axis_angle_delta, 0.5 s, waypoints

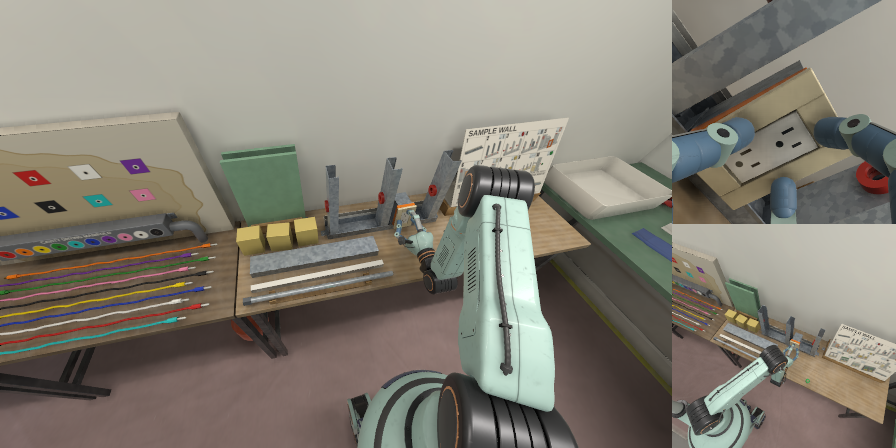R 554 -184 98, 100 -1 1, -1 -85 52, 44, tips 0 -30 146, 26 15 146, -26 15 147. Base. Head -12 50. Camera 45 194 759, 63 -13 -77, -21 -98 0

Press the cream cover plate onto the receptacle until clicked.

position: 1.8 0.0 0.0; gripper: 4.4; thumb: 0.0 0.0 0.0; index: 0.0 0.0 0.0; middle: -0.1 0.0 0.0
